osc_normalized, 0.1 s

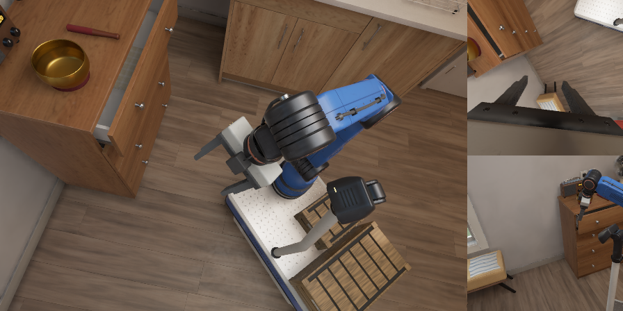R 319 492 1182, 25 33 -91, -94 -13 -30, 91. Camera 167 647 1798, 24 -32 -91, -55 -82 14

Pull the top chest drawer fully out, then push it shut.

[0.123, -0.032, -0.079, 0.008, 0.029, -0.072, -0.37]
